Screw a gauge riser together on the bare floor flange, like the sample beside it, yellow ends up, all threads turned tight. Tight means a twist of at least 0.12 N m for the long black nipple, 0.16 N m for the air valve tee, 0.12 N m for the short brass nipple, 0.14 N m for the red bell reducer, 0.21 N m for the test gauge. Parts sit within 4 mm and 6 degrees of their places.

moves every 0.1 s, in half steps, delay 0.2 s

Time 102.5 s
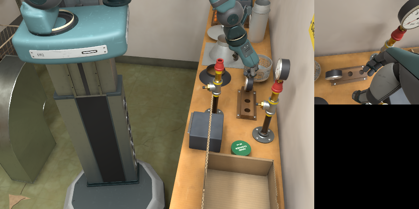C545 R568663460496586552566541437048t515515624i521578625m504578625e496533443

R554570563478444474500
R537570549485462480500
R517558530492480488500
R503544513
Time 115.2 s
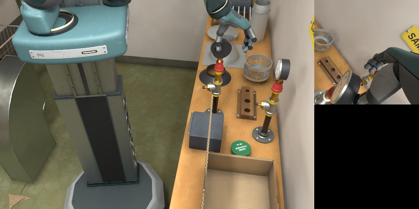C545 R552634446495600500600505504067t514507625i521589625m504589625e474508439

R535500545500492500500t503499500
R549502523
R554500498500504500500t503502500
R546500470500508500500t501503500
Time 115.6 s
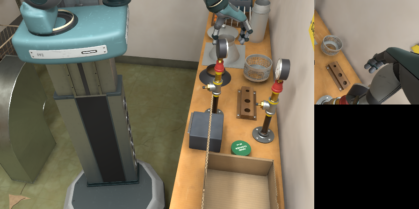C545 R552634458495600499599505514073t514501624i521589625m504589625e475509444

R528500451500510500500t500504500
R503500443501512498500t498504500
R481500445501512498500t497502500
R460500461t496500500
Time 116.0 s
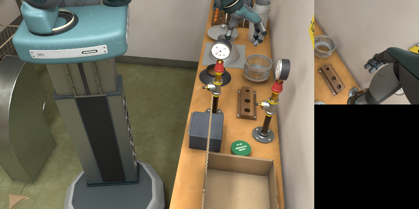C545 R562634453494600499599506509071t519503624i521589625m504589625e480513442

R447500482500502500500t496498500
R445502509500496500500
R455500533500492500500t499497500
R475500552500488500500
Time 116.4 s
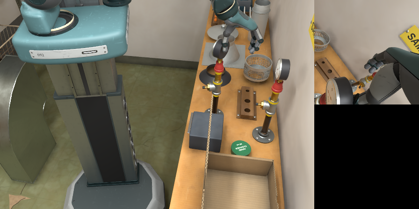C545 R555635445494600500600506503067t514507624i521589625m504589625e476510438

R498500558500488500500t502497500
R523502553500490500500
R543502539500494500500t504499500
R552500512t504501500
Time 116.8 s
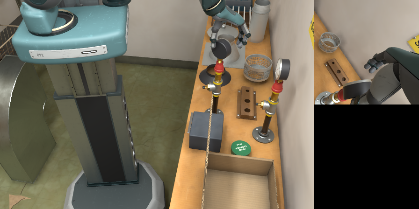C545 R549635454495600499599505511071t512504624i521589625m504589625e474508442

R551500488500504500500t503503500
R537500474500506500500
R521500468500506500500t499504500
R507500472500506500500t498503500
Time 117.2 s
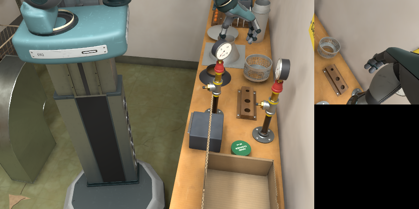C545 R558635458495600499599505513073t517501624i521589625m504589625e479512444

R501500483t496502500
R499500492500502500500t496501500
R498500496t496500500
Rt496500500
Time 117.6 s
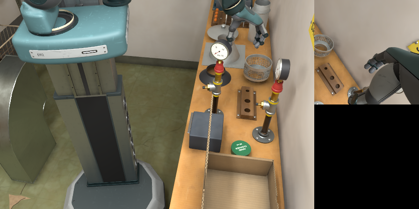C545 R562635452494600499599506508069t518505624i521589625m504589625e480514441

Rt497499500
Rt497499500
Rt498498500
hold
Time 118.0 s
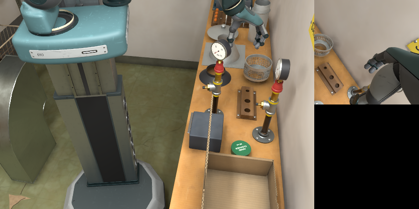C545 R562635452494600500600506508068t515506624i521589625m504589625e480513441

Rt498498500
R498498499t499498500
R499500489500502500500t499497500
R494500476500504500500t499497499
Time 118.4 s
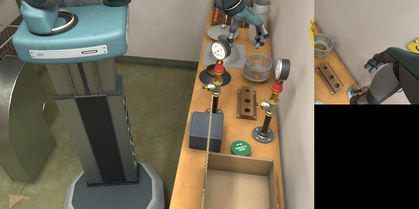C545 R562635452494600500600506508069t514506625i521589625m504589625e480513441

R479500466500506500500
R464500465500506500500
R451500480
R446500505t500497500
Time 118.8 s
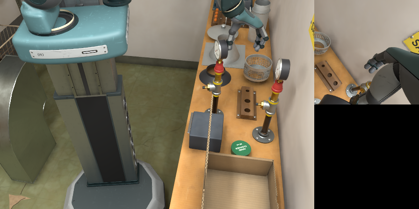C545 R560635447494600500600506505069t514505624i521589625m504589625e479512439

R454498530500494500500t501497500
R470500548500488500500
R495500556500488500500t502498500
R516502555500488500500t503499501
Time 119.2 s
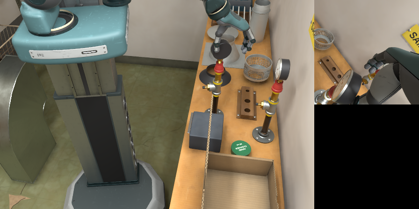C545 R551635446494600500600506504070t513504624i521589625m504589625e474509439

R536502541t503501501
R550500521t503503501
R551500495500504500500t502505500
R546500470500506500500t501505500
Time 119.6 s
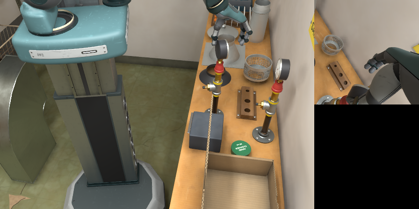C545 R553635458495600499599505514075t514499624i521589625m504589625e476510444

R527500452500510500500t500505500
R505500441500512500500t498503500
R481500445501510498500t497502500
R461500460498508499500t496500500
